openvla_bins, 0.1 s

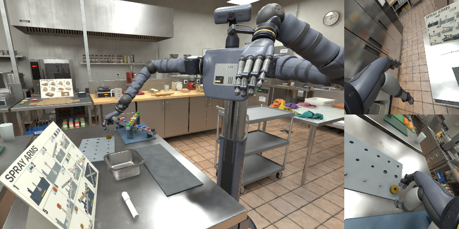R -399 101 1234, 0 97 26, -100 2 -5, 41, tips 15 19 124, 24 75 125, 6 75 125, -10 40 66, -22 39 60. L 206 -71 517, -1 97 26, 60 -20 77, 96, tips 15 12 123, 21 -106 124, 4 -106 125, -13 -107 122, -28 -104 102. Base. Camera 1392, 1 -97 -26

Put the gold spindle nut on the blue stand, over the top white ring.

124 132 128 128 128 128 113 128 128 128 128 128 128 128 128 128 128 128 128 128 128 128 128 128 128 128 128 128 255 128 128 128 128 128 128 128 128 128 128 128 128 128 128 128 128 128 128
